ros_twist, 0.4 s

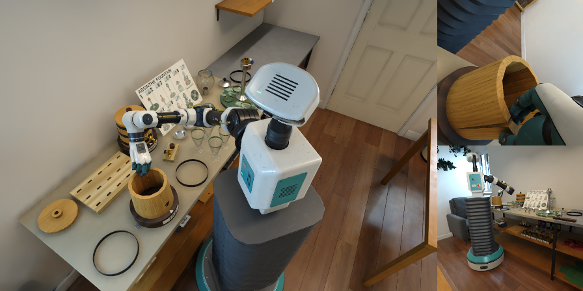R 407 -308 991, 30 4 -95, -24 97 -3, 9, tips 14 34 125, 21 59 125, 5 59 126, -10 40 66, -22 39 60. Base. Camera 326 397 1857, -24 -63 -74, -94 33 3

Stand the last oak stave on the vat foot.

twist: {linear: {x: -0.001, y: 0.003, z: -0.009}, angular: {x: -0.01, y: 0.00, z: 0.00}}
gripper: {position: 0.000}
thumb: {thumb_x: -0.002, thumb_y: -0.028, thumb_z: 0.009}
index: {index_x: -0.001, index_y: 0.011, index_z: 0.004}
middle: {middle_x: 0.000, middle_y: 0.009, middle_z: 0.005}
ring: {ring_x: 0.000, ring_y: 0.000, ring_z: 0.000}
little: {little_x: 0.000, little_y: 0.000, little_z: 0.000}
cmd_vel: {linear: {x: 0.000, y: 0.000}, angular: {z: 0.000}}
